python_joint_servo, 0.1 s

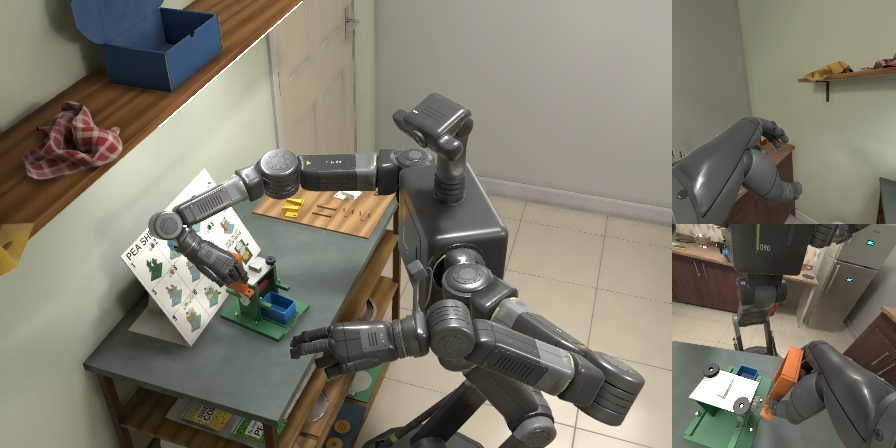R joints 92 13 -103 40 132 -115 -96, 473 -150 204, -30 -28 -91, -71 70 1, 26, tips 16 19 124, 15 74 126, 6 45 63, -10 43 56, -22 42 51. L joints 84 118 -48 123 -70 41 -140, 335 422 507, 61 -45 -66, -80 -35 -50, 61, tips 15 -8 124, 24 -85 125, 6 -85 125, -10 -40 66, -21 -39 59. Torso joints 367. Base. Camera 406 1268 1382, -11 -80 -59, -99 16 -3
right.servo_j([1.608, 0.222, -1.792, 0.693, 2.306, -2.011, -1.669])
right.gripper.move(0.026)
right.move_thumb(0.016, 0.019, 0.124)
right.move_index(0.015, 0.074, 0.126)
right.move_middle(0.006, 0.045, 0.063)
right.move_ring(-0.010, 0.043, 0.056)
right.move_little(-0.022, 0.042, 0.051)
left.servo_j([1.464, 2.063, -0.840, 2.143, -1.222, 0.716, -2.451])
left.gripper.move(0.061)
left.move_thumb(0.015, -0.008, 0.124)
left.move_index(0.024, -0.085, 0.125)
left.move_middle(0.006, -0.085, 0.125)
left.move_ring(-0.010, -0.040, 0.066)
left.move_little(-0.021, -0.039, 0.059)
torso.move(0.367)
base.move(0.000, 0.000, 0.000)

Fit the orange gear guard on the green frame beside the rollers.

right.servo_j([1.550, 0.142, -1.967, 0.544, 2.345, -1.981, -1.872])
right.gripper.move(0.010)
right.move_thumb(0.017, 0.037, 0.120)
right.move_index(0.017, 0.056, 0.122)
right.move_middle(0.006, 0.045, 0.062)
left.servo_j([1.455, 2.063, -0.826, 2.142, -1.219, 0.717, -2.447])
left.gripper.move(0.062)
left.move_little(-0.021, -0.039, 0.060)
torso.move(0.365)
